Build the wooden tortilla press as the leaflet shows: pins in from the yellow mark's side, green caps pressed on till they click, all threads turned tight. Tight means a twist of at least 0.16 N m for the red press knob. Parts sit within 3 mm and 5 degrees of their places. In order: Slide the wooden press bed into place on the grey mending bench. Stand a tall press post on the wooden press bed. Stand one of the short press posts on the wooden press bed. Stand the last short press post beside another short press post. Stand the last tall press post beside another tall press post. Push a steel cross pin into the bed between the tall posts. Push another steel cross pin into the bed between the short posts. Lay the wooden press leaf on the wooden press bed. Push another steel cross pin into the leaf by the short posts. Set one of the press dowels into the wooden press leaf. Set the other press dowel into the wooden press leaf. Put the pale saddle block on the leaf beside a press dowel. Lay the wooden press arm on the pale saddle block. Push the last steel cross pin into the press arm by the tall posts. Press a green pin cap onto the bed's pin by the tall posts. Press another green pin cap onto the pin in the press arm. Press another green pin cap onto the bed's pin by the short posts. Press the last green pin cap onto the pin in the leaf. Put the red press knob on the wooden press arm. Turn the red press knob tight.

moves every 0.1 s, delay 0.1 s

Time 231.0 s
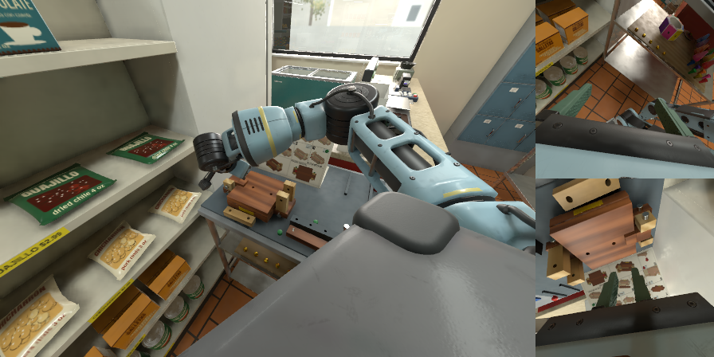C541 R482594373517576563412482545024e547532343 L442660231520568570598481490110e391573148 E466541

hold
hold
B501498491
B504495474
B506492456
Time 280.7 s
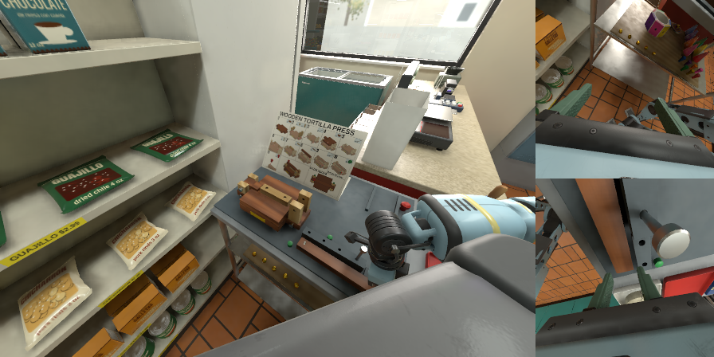C541 R583632293528594481561498580042e637548289 L445660250541568561590482461110e371573186 E483541

R502514498498499501505
R502517498
R502515498
R501510499
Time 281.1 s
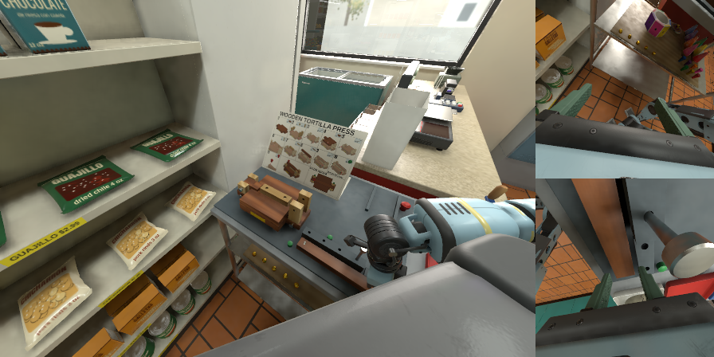C541 R584637292528594479560500580047e636550290 L445660250541568561590482461110e371573186 E483541

hold
hold
R500500500500500500460
R500500500500500500460
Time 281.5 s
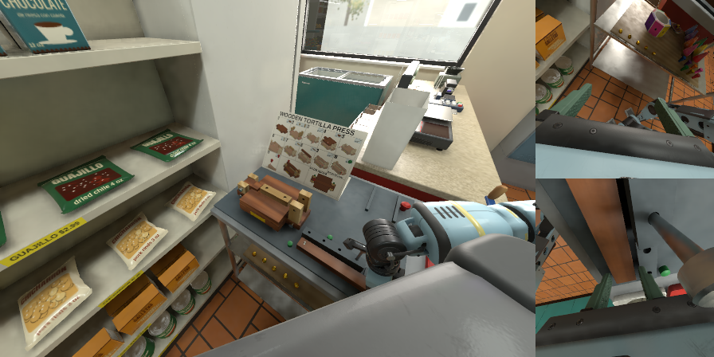C541 R584639292528594479560500580046e636550290 L445660250541568561590482461110e371573186 E483541

R500500500500500500462
hold
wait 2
R499500497
R497500495
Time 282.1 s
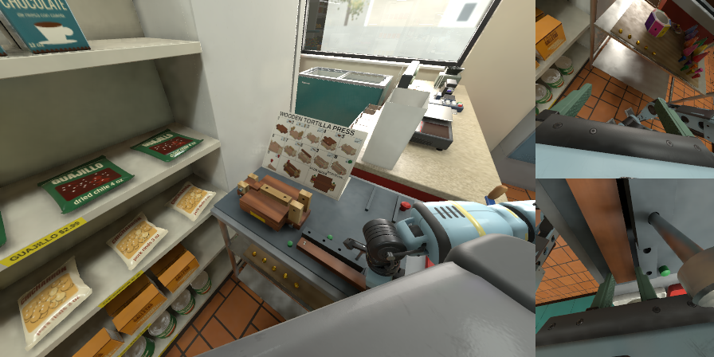C541 R584639292528594479560500580036e636550290 L445660250541568561590482461110e371573186 E483541

R495500492
R493499491
R494499492
R495500495
